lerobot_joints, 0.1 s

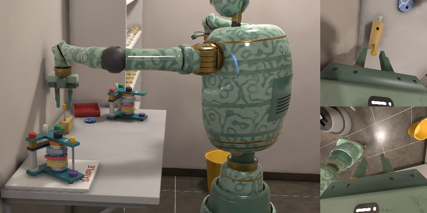R joints 98 72 -77 116 141 -126 60, 416 -351 1041, -1 1 -100, 49 -87 -2, 40. L joints 100 57 -94 65 126 -106 -12, 556 474 967, 0 0 -100, -81 -59 1, 36. Torso joints 308. Base. Camera -849 1653 1486, 59 -76 -28, -78 -62 3
{"right_j1.pos": 97.6, "right_j2.pos": 72.1, "right_j3.pos": -77.0, "right_j4.pos": 116.0, "right_j5.pos": 140.6, "right_j6.pos": -126.0, "right_j7.pos": 59.7, "right_grip.pos": 36, "left_j1.pos": 99.6, "left_j2.pos": 56.9, "left_j3.pos": -94.4, "left_j4.pos": 65.2, "left_j5.pos": 125.8, "left_j6.pos": -105.7, "left_j7.pos": -12.3, "left_grip.pos": 33, "t1.pos": 307.6, "forward.pos": 0.0, "left.pos": 0.0, "turn_left.pos": 0.0}

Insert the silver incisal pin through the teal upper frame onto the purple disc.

{"right_j1.pos": 97.6, "right_j2.pos": 72.1, "right_j3.pos": -77.0, "right_j4.pos": 116.0, "right_j5.pos": 140.6, "right_j6.pos": -126.0, "right_j7.pos": 59.7, "right_grip.pos": 36, "left_j1.pos": 99.5, "left_j2.pos": 57.2, "left_j3.pos": -94.5, "left_j4.pos": 65.9, "left_j5.pos": 125.1, "left_j6.pos": -105.3, "left_j7.pos": -12.1, "left_grip.pos": 0, "t1.pos": 307.6, "forward.pos": 0.1, "left.pos": -0.1, "turn_left.pos": 0.0}
